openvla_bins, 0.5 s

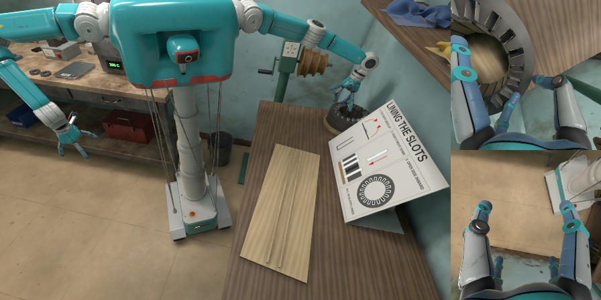R -640 -19 961, -8 51 86, 66 67 -34, 126, tips 0 -73 123, 72 0 123, 0 72 123, -72 0 123. L 587 -255 1132, -28 68 68, -95 -10 -30, 33, tips 0 23 123, 96 0 108, 0 -23 123, -96 0 108. Base. Camera 1605, 3 -71 -71

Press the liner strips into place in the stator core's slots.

128 128 128 128 128 128 255 128 128 128 128 128 128 128 128 128 128 128 128 135 119 116 134 141 118 66 128 128 128 128 128 128 128 128 128 128 128 128 128 128 128
